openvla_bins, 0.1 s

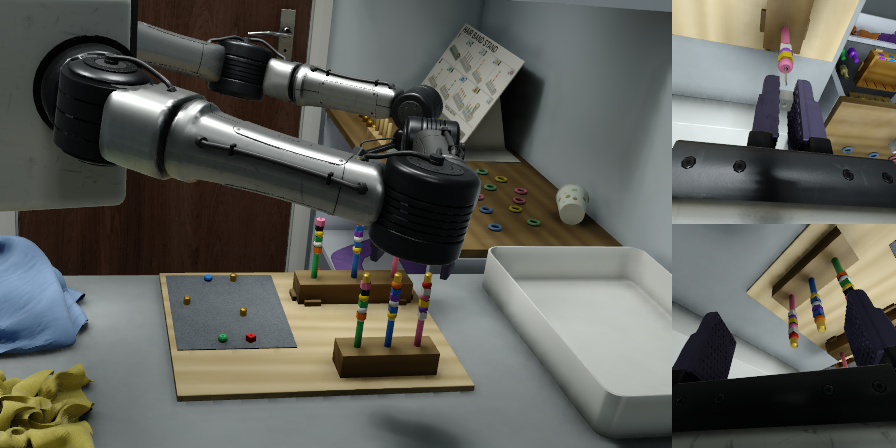R 110 49 1406, -11 91 39, -92 -24 30, 94. L 120 -37 1730, -11 91 39, -22 -41 88, 12. Base. Camera 831, 11 -91 -39

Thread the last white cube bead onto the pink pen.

128 128 128 128 128 128 255 128 128 129 127 128 128 21 128 128 128
